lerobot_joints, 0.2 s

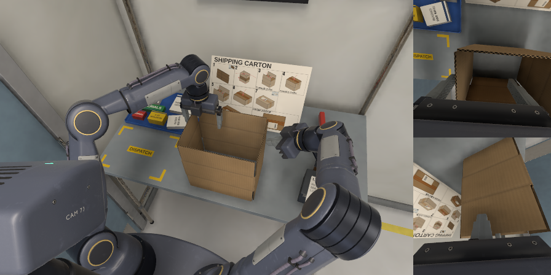R joints 16 22 3 92 32 60 79, 519 -204 1115, 26 70 -67, -94 35 0, 0. L joints -15 44 23 63 -33 88 38, 534 35 1137, 0 0 -100, -1 -100 0, 109. Torso joints 570. Base. Camera -8 -233 1832, 55 27 -79, 31 -94 -10
{"right_j1.pos": 15.9, "right_j2.pos": 21.6, "right_j3.pos": 2.7, "right_j4.pos": 92.1, "right_j5.pos": 31.9, "right_j6.pos": 60.4, "right_j7.pos": 79.5, "right_grip.pos": 0, "left_j1.pos": -14.9, "left_j2.pos": 44.0, "left_j3.pos": 23.4, "left_j4.pos": 62.9, "left_j5.pos": -32.7, "left_j6.pos": 88.5, "left_j7.pos": 38.0, "left_grip.pos": 99, "t1.pos": 570.0, "forward.pos": 0.0, "left.pos": 0.0, "turn_left.pos": 0.0}

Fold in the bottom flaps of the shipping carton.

{"right_j1.pos": 13.3, "right_j2.pos": 21.9, "right_j3.pos": 3.6, "right_j4.pos": 94.8, "right_j5.pos": 32.4, "right_j6.pos": 56.1, "right_j7.pos": 80.7, "right_grip.pos": 0, "left_j1.pos": -17.1, "left_j2.pos": 46.0, "left_j3.pos": 23.1, "left_j4.pos": 61.2, "left_j5.pos": -32.8, "left_j6.pos": 88.5, "left_j7.pos": 39.6, "left_grip.pos": 99, "t1.pos": 570.0, "forward.pos": 0.0, "left.pos": 0.1, "turn_left.pos": 0.0}
